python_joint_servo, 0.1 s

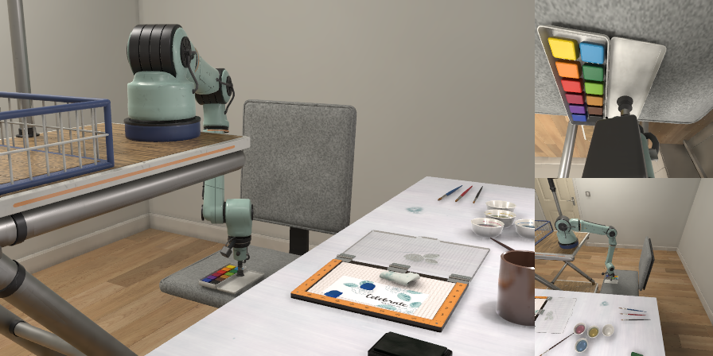R joints -21 100 -3 95 -11 -15 9, 627 -15 489, 0 0 -100, 38 -92 0, 40. Camera -768 -982 1193, 83 51 -23, 53 -85 0
arm.servo_j([-0.361, 1.739, -0.050, 1.660, -0.184, -0.262, 0.158])
arm.gripper.move(0.040)

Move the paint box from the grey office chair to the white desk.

arm.servo_j([-0.360, 1.776, -0.048, 1.610, -0.188, -0.247, 0.162])
arm.gripper.move(0.000)
